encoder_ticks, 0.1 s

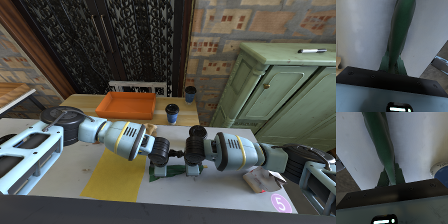R joints 78 29 -92 111 58 -85 -8, 359 -85 37, 0 -1 -100, 100 4 0, 16. L joints 96 19 -112 109 68 -70 9, 349 44 34, -1 -1 -100, -100 -5 1, 16. Torso joints 460. Base. Head 3 45. Camera 161 4 629, 71 4 -71, 5 -100 0
2941,2372,1003,3315,2710,1078,1960,16,3135,2261,773,3285,2819,1255,2154,16,460,0,0,2048,2083,2561

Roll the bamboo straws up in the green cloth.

2938,2367,1003,3289,2708,1089,1944,16,3129,2258,771,3263,2818,1264,2135,14,460,0,0,2048,2083,2561
